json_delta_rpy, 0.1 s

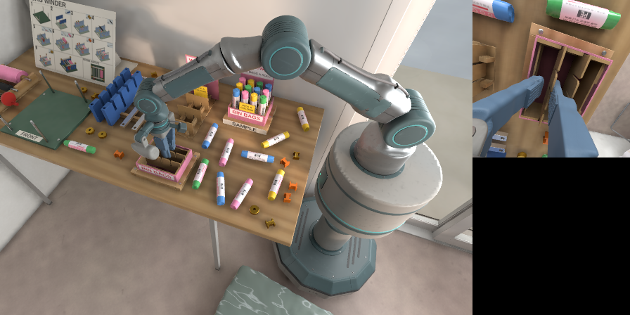R 700 202 52, -1 1 -100, 0 100 1, 15. Base. Camera 293 681 827, 18 -56 -80, -94 -34 2

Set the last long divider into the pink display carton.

{"arm": {"grip": 0.19}}
